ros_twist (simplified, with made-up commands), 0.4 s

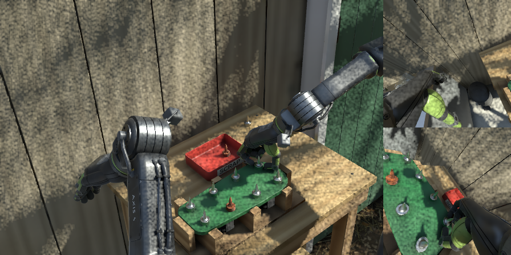R 450 -207 69, -1 0 -100, 99 11 -1, 14, tips 17 26 107, 18 67 108, 6 43 74, -10 40 66, -22 39 60. L 549 203 258, 0 0 -100, -100 0 0, 96, tips 15 12 123, 21 -106 124, 4 -106 125, -13 -107 122, -28 -104 102. Base. Camera 32 691 918, 46 -67 -59, -85 -53 -6

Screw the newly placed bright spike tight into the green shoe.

right_twist: {linear: {x: 0.000, y: 0.006, z: -0.001}, angular: {x: 0.00, y: 0.00, z: -0.02}}
right_gripper: {position: 0.008}
right_thumb: {thumb_x: 0.000, thumb_y: 0.005, thumb_z: 0.000}
right_index: {index_x: 0.000, index_y: -0.015, index_z: -0.001}
right_middle: {middle_x: 0.000, middle_y: 0.000, middle_z: 0.000}
right_ring: {ring_x: 0.000, ring_y: 0.000, ring_z: 0.000}
right_little: {little_x: 0.000, little_y: 0.000, little_z: 0.000}
left_twist: {linear: {x: 0.000, y: 0.000, z: 0.000}, angular: {x: 0.00, y: 0.00, z: 0.00}}
left_gripper: {position: 0.096}
left_thumb: {thumb_x: 0.000, thumb_y: 0.000, thumb_z: 0.000}
left_index: {index_x: 0.000, index_y: 0.000, index_z: 0.000}
left_middle: {middle_x: 0.000, middle_y: 0.000, middle_z: 0.000}
left_ring: {ring_x: 0.000, ring_y: 0.000, ring_z: 0.000}
left_little: {little_x: 0.000, little_y: 0.000, little_z: 0.000}
cmd_vel: {linear: {x: 0.000, y: 0.000}, angular: {z: 0.000}}
